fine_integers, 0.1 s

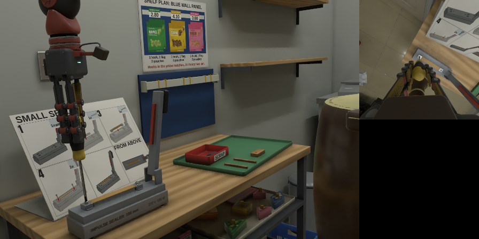R 443 541 241, -1 -1 -100, 83 -56 0, 32. Camera -318 636 380, 90 -41 -17, -42 -90 -5
44308,54146,24119,27641,14761,-260,3165

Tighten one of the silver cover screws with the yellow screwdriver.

44503,54009,23907,30429,7504,-119,2249
